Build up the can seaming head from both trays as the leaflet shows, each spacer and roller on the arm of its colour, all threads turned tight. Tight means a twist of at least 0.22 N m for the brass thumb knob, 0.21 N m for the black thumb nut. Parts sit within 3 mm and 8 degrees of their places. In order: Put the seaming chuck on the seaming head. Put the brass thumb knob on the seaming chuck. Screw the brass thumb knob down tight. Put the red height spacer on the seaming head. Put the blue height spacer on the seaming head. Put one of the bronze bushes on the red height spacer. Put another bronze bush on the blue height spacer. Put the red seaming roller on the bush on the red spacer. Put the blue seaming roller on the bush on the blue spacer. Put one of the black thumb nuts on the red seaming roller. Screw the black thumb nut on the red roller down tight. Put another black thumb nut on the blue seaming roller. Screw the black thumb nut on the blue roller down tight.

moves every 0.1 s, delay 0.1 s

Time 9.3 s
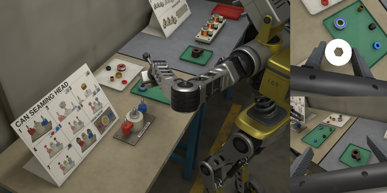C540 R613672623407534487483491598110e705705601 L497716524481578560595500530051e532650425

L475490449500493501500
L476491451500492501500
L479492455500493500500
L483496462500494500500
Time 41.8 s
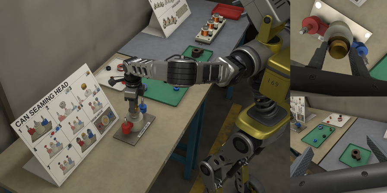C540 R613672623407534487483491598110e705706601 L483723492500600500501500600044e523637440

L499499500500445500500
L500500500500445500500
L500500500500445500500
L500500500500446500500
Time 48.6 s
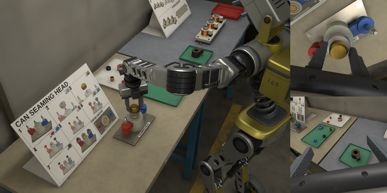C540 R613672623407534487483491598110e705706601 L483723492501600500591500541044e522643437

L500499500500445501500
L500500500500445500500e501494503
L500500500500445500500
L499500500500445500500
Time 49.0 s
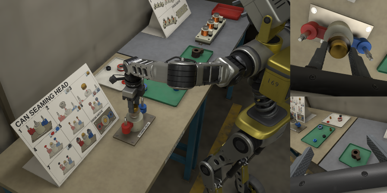C540 R613672623407534487483491598110e705706601 L483723492500600500521500598044e523639439

L500500500500445500500
L500500500501445500500
L500500500500445500500
L500500500500445500500
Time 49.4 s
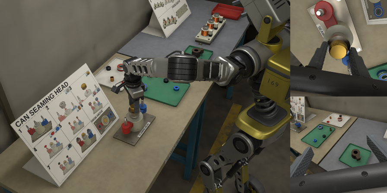C540 R613672623407534487483491598110e705706602 L483723492500600500442500582044e523634442

L500500500500445500500
L500500500500445500500
L500500500500445500500
L500499500500448500500
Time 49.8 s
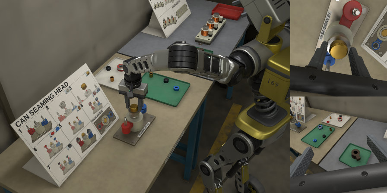C540 R613672623407534487483491598110e705706602 L483723492500600500401500513044e524627448

L500499500500466500500
L500500500501487500500
hold
L500500500500500500460
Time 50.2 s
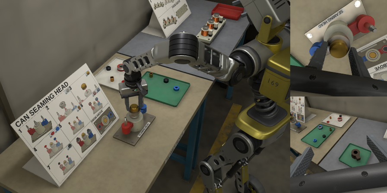C540 R613672623407534487483491598110e705706602 L483723492500600500404500472044e524625451

L500500500500501500460
L499500500500501500490
L499500500500500500490
L499500500500502500490
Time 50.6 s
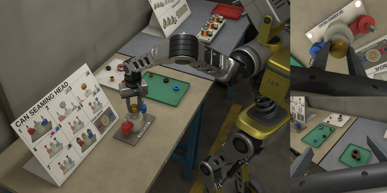C540 R613672623407534487483491598110e705706602 L483723492500600500404500472035e524625451

L499500500500521500500
L500500500500542500500
L500500500500553500500
L500500500500555500500
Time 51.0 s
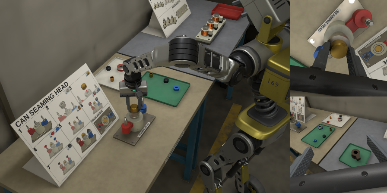C540 R613672623407534487483491598110e705706601 L483723492500600500401500513035e524629446

L499500500500555500500
L499500500500555500500
L499500500500555500500
L499500500500555501500
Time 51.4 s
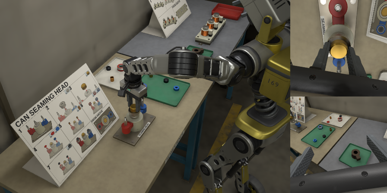C540 R613672623407534487483491598110e705706602 L483723492500600500443500582035e523635441

L499500500500555501500
L499501500500555500500
L499501500500555500500
L499501501500555501500
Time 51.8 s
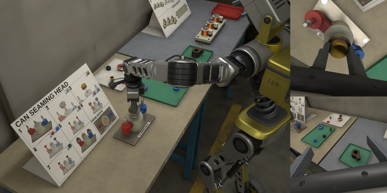C540 R613672623407534487483491598110e705706601 L483723492501600500522500598035e523641438

L499501501500555501500
L499501501500555500500
L500501501500555500500
L500501501501555500500
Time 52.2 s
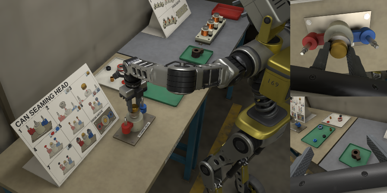C540 R613672623407534487483491598110e705706601 L483723491500600499586500550035e522644436

L500501501501555500500
L500501501500555500500
L500501501500555500500
L500501501501556500500
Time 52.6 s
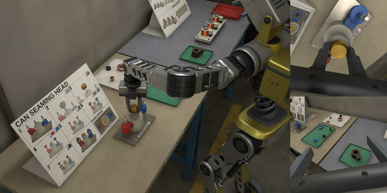C540 R613672623407534487483491598110e705706601 L483723491500600499596500471035e522647435

L500501501501556500500
L500501501500555500500
L500501501500555500500
L501501501500555500500
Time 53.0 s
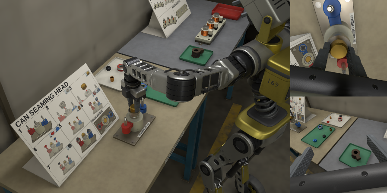C540 R613672623407534487483491598110e705706601 L483723492500600500542500409035e522649434

L501501501500555500500
L501501501500555500500
L501501501500555500500
L501501500500553500500
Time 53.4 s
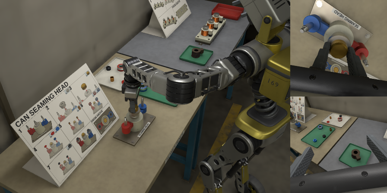C540 R613672623407534487483491598110e705706601 L483723492500600500462500407035e522651434

L501501500500534500500
L501501500500513500500
hold
hold
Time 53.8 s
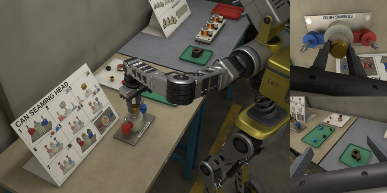C540 R613672623407534487483491598110e705706601 L483723492500600500428500431035e522651433

L501501500500500500510
L501501500500500500509
hold
L499500500500499500500
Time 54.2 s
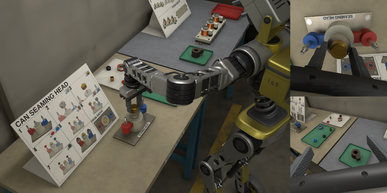C540 R613672623407534487483491598110e705706602 L483723492500600500428500431045e522651433

L499500500500497500500
L500500500500479500500
L500499500500458500500
L500499500500447500500
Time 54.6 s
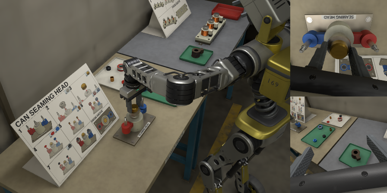C540 R613672623407534487483491598110e705706602 L483723492500600500445500417044e522650434

L500500500500445500500
L500500500500445500500
L500500500500445500500
L500500500500445500500
